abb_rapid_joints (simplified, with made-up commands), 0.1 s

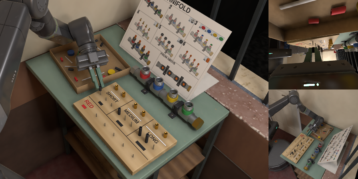R joints -18 73 59 -29 98 -25, 585 -6 65, -52 -67 -54, 79 -61 0, 9. Torso joints 471. Base. Camera -67 -443 855, 63 29 -72, 47 -88 7
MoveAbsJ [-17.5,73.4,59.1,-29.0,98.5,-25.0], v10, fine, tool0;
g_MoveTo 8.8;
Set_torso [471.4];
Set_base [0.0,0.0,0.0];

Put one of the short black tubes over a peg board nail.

MoveAbsJ [-17.5,73.9,58.9,-29.0,98.1,-24.8], v40, fine, tool0;
g_MoveTo 0.0;
Set_base [0.0,-0.1,0.0];
